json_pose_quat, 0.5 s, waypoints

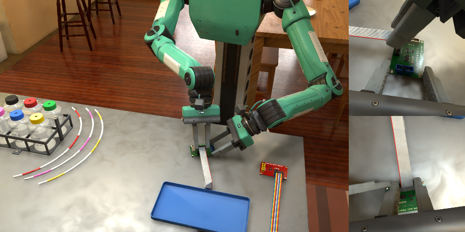R 769 156 52, 35 21 -91, 51 -86 0, 24. L 727 184 17, 43 -70 -57, -86 -52 0, 54. Camera 1515 430 745, -72 -36 -59, -43 90 -2
{"right": {"position": [0.769, 0.156, 0.052], "rotation": [0.056, -0.943, -0.257, -0.203], "gripper": 0.024}, "left": {"position": [0.727, 0.184, 0.017], "rotation": [0.227, 0.771, -0.436, 0.404], "gripper": 0.054}}

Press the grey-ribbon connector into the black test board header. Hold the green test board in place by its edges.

{"right": {"position": [0.769, 0.156, 0.047], "rotation": [0.056, -0.943, -0.261, -0.199], "gripper": 0.000}, "left": {"rotation": [0.228, 0.771, -0.435, 0.404], "gripper": 0.044}}
